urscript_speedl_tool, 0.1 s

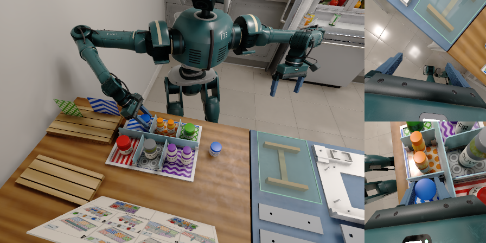R -138 642 513, 56 82 -10, -19 1 -98, 45. L 469 526 595, 7 95 -29, -97 0 -23, 110. Base. Camera 710, 3 78 62, 100 -3 0

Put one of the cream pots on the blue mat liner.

speedl(in_tool([-0.004, -0.001, 0.007, 0.00, 0.00, 0.00]), a=5) # right
rq_move(176) # right
speedl(in_tool([0.000, 0.000, 0.000, 0.00, 0.00, 0.00]), a=5) # left
rq_move(0) # left
set_base([0.000, 0.000, 0.00])
